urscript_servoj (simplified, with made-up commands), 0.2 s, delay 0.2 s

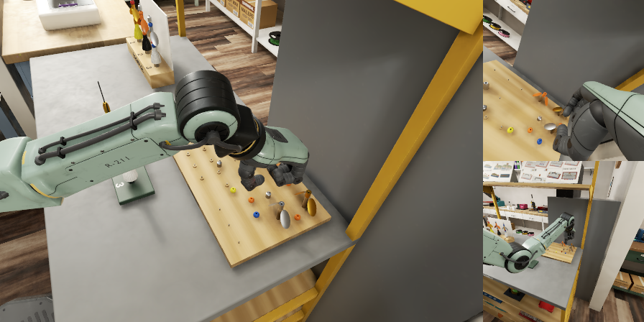R joints 32 33 80 14 -76 -19, 710 -311 129, 4 0 -100, 98 -19 4, 9, tips 22 36 128, 24 77 131, 8 52 89, -13 48 79. Torso joints 720. Base. Camera 408 -552 570, 48 51 -72, 77 -64 6
servoj([0.5535, 0.5765, 1.3959, 0.2389, -1.3233, -0.3377])
rq_move(235)
set_thumb([0.022, 0.036, 0.128])
set_index([0.024, 0.077, 0.131])
set_middle([0.008, 0.052, 0.089])
set_ring([-0.013, 0.048, 0.079])
set_torso([0.720])
set_base([0.000, 0.000, 0.0000])

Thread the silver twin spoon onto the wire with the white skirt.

servoj([0.5750, 0.6352, 1.1600, 0.2643, -1.1362, -0.4025])
set_index([0.023, 0.077, 0.130])
set_middle([0.007, 0.052, 0.089])
set_base([0.000, 0.000, -0.0005])
